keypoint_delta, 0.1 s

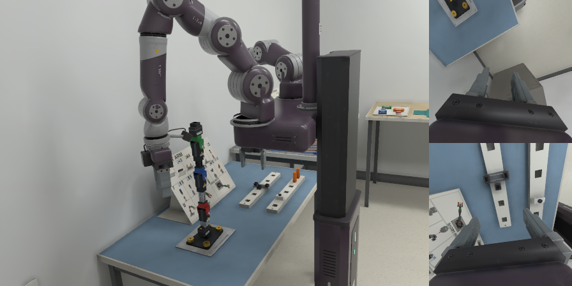R 137 599 1581, 1 100 -1, 86 -1 -50, 94. L -172 389 900, 1 100 1, 37 1 -93, 48. Base. Camera 762, -2 29 96, 100 8 0

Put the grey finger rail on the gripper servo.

R521539533500499502500501502 L500500500
